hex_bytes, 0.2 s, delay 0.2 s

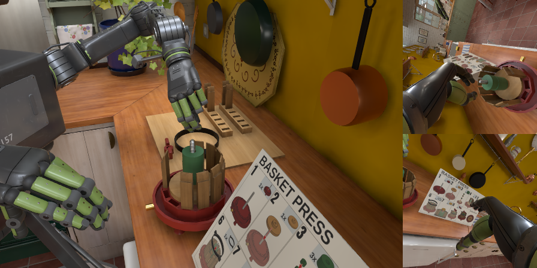R -177 279 269, 33 94 1, 94 -33 2, 96, tips 15 -12 123, 21 106 124, 4 106 125, -13 107 122, -28 104 102. L -18 335 619, 42 90 -9, 10 5 99, 22, tips 15 -28 125, 24 -65 126, 6 -65 126, -10 -40 66, -22 -39 59. Base. Camera 1502, 0 51 86, 100 1 0

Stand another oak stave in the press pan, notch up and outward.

80480380180080080000080080080080080080080080080080080080080080080078FAE685D7AF7F9781C5A800800800800800800800800800800800800800800800800800800
